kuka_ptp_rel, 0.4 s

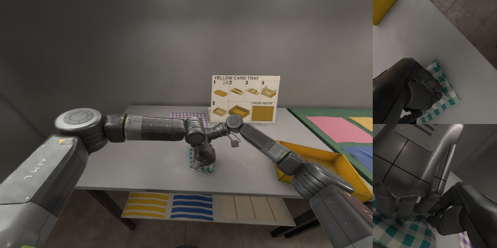R joints 67 28 -63 72 113 -63 -65, 536 -31 867, -1 35 -94, -2 94 35, 0, tips 15 40 124, 22 52 126, 4 51 125, -12 49 121, -28 52 109. L joints 96 13 -100 95 83 -62 -11, 450 -41 866, 20 35 -92, -2 94 35, 0, tips 14 -41 124, 22 -52 126, 5 -51 126, -13 -50 122, -28 -52 110. Torso joints 253. Base. Head 2 34. Camera 120 2 1354, 78 3 -62, 4 -100 0

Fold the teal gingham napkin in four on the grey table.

R: PTP_REL {A1 2.93, A2 -0.94, A3 -3.10, A4 0.62, A5 -4.20, A6 -0.69, A7 4.77}
R: GRIP(40.6)
R: SET_thumb({thumb_x -1.8, thumb_y -31.2, thumb_z 5.8})
R: SET_index({index_x 0.3, index_y 27.4, index_z 2.7})
R: SET_middle({middle_x 0.2, middle_y 18.3, middle_z 0.7})
R: SET_ring({ring_x 0.4, ring_y 17.3, ring_z 0.4})
R: SET_little({little_x 1.7, little_y 17.0, little_z -1.0})
L: PTP_REL {A1 -2.04, A2 4.01, A3 1.38, A4 2.61, A5 -1.25, A6 4.52, A7 -0.82}
L: GRIP(40.0)
L: SET_thumb({thumb_x -2.1, thumb_y 33.8, thumb_z 6.6})
L: SET_index({index_x 0.0, index_y -26.5, index_z 2.8})
L: SET_middle({middle_x -0.1, middle_y -19.0, middle_z 1.0})
L: SET_ring({ring_x 0.8, ring_y -14.4, ring_z -1.0})
L: SET_little({little_x 0.9, little_y -16.9, little_z -1.4})
